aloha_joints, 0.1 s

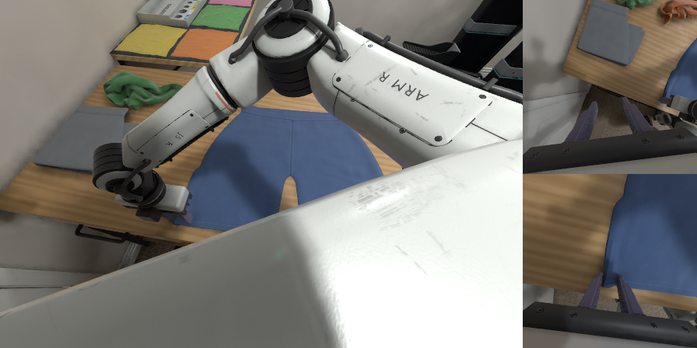R joints 92 -15 -116 80 -82 64 120, 353 127 814, 0 -1 -100, -46 -89 0, 34. L joints 139 76 -122 110 -80 92 32, 422 394 1068, 18 0 -98, 0 -100 0, 58. Torso joints 374. Base. Head -20 60. Camera 132 -23 1326, 47 -17 -87, -34 -94 0
[2.421, 1.321, -2.132, 1.921, -1.390, 1.606, 0.558, 0.45, 1.609, -0.263, -2.030, 1.389, -1.437, 1.124, 2.087, 0.26, 0.374, 0.000, 0.000, 0.000, -0.351, 1.052]

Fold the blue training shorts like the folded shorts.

[2.420, 1.320, -2.132, 1.919, -1.390, 1.606, 0.556, 0.45, 1.609, -0.248, -2.038, 1.416, -1.453, 1.104, 2.103, 0.19, 0.374, 0.000, 0.000, 0.000, -0.351, 1.052]
